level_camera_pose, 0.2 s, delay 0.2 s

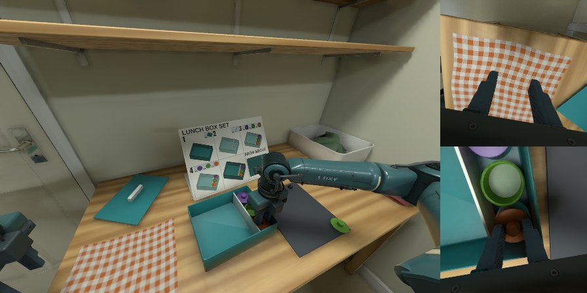R 138 437 298, 0 100 0, 91 0 42, 25. L -366 352 115, 0 100 1, -31 -1 95, 42. Base. Camera 500, 0 49 87, 100 0 0
R535609324500600500591500542025 L409588279500600501469499595042 B500500500

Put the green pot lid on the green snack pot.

R548597325500600500591500542025
